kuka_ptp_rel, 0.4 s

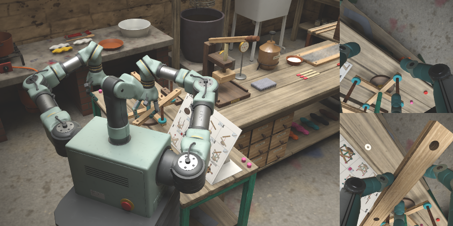R joints 102 -5 -89 77 -115 113 145, 462 118 1084, -1 1 -100, 17 98 1, 56, tips 0 -12 146, 38 29 146, -38 29 147. L joints 94 60 -76 94 -138 137 109, 485 385 1095, 0 0 -100, -57 82 1, 82, tips 0 15 147, 56 -33 147, -57 -33 146. Torso joints 402. Base. Camera -680 -462 1959, 76 32 -56, 38 -92 -1

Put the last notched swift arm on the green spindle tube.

R: PTP_REL {A1 -0.02, A2 0.09, A3 0.01, A4 0.08, A5 0.01, A6 -0.02, A7 0.00}
R: GRIP(41.3)
L: PTP_REL {A1 0.04, A2 -0.08, A3 -0.03, A4 -0.01, A5 -0.03, A6 0.05, A7 0.03}
L: GRIP(81.7)
SET_base({forward 19.3, left 44.8, turn_left -2.24})
